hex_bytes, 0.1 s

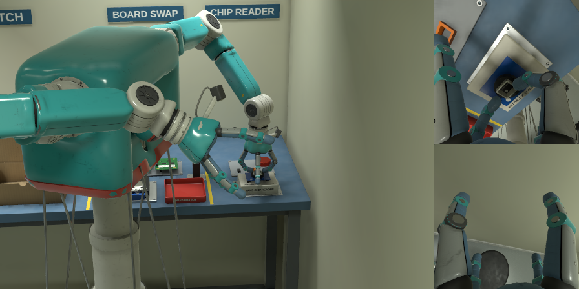R 50 519 1168, 87 50 -2, -21 32 -92, 126, tips 0 -73 123, 72 0 123, 0 72 123, -72 0 123. L 120 936 2048, 0 100 1, 100 0 -4, 28, tips 0 21 112, 93 0 111, 0 -20 112, -93 0 111. Base. Camera 993, 0 38 92, 100 1 0

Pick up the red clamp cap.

8008008008008008000008008008008008008008008008008008008008017FC7D4800800800C6B8008008008008008008008008007F68007F4800800800
